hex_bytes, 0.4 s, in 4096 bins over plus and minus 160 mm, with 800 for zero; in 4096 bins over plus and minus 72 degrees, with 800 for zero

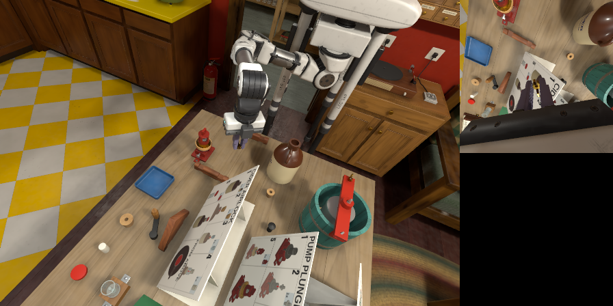R 89 526 468, 0 100 0, 98 0 22, 14. Base. Camera 1613, 9 77 63, 99 -11 0

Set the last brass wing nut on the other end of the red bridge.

497B318C8800800800FF5800800800
